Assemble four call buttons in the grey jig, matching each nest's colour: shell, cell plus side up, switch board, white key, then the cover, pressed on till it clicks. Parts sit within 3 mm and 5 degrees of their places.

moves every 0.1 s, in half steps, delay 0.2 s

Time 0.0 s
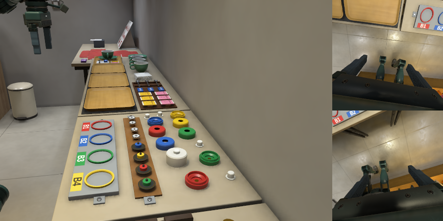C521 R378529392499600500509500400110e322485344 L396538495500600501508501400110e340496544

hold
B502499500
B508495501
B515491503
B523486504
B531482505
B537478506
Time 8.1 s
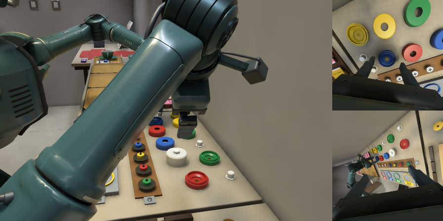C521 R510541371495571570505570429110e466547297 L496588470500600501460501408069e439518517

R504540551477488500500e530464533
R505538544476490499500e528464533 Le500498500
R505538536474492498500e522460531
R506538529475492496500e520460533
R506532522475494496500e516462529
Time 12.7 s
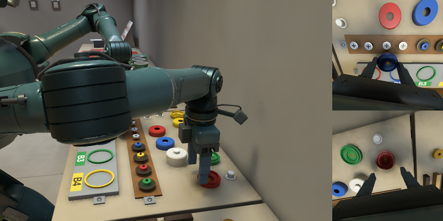C521 R522588386500600500521500402069e481522324 L466585443500600501502501400055e440508510

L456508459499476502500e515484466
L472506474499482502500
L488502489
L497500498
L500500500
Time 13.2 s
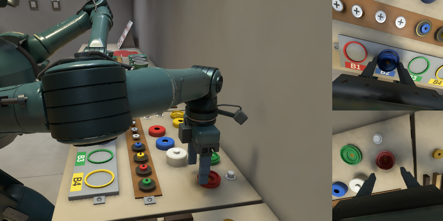C521 R521588386500600500521500402069e481522324 L456587434500600501520501402055e444504503

hold
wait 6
R515500504
R528500506
R534500505
R532500504
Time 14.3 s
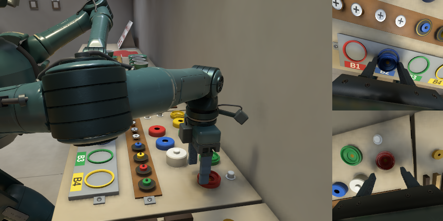C521 R524588386500600500521500402069e482523326 L456587434500600501520501402055e444504503

R519502504
hold
R502500501
hold
hold
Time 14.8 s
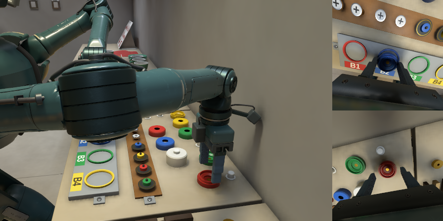C521 R529589387500600500521500402069e483524329 L456587434500600501519501402055e444504503

hold
R500512500 L501508498
R501522498 L501516496
R501526498 L502516497
R500520500500500500482 L500512500
R499512502 L500508500
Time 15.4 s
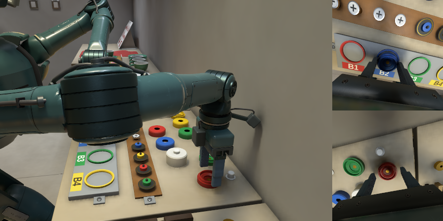C521 R529592387500600500521500402069e484525329 L456589433500600501519501402055e445505502

L500506500500500500510
L500502500500498500508
hold
R500498500 L500498500
R500492500500500500494 L502494501
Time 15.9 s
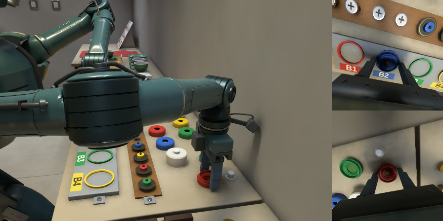C521 R529594387500600500521500402055e484526329 L456591433500600501520501402063e446506501

R498476503 L503482502
R491460508 L508474506500498500506
R472450524 L526478525501492498500
R453448542 L549484542502486497500e477498530
R437458558e497466520 L564492555501480496500e476504532
